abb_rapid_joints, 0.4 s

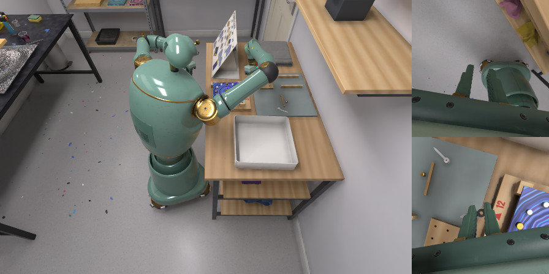R joints 134 24 -119 87 -114 122 119, 559 -215 926, -12 -39 -91, -96 30 0, 14. L joints 97 61 -85 126 120 -110 -92, 444 251 812, -1 0 -100, -21 -98 0, 25. Torso joints 176. Base. Camera -363 -697 1797, 41 41 -82, 69 -72 -2
T_ROB_R: MoveAbsJ [133.6,23.9,-118.7,86.6,-113.8,122.0,118.7], vmax, fine, tool0;
T_ROB_R: g_MoveTo 14.0;
T_ROB_L: MoveAbsJ [97.0,60.6,-85.4,125.8,119.9,-109.6,-91.6], vmax, fine, tool0;
T_ROB_L: g_MoveTo 24.8;
Set_torso [176.1];
Set_base [0.0,0.0,0.0];

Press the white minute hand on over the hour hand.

T_ROB_R: MoveAbsJ [131.2,15.9,-111.9,87.0,-107.9,132.1,142.3], vmax, fine, tool0;
T_ROB_R: g_MoveTo 0.2;
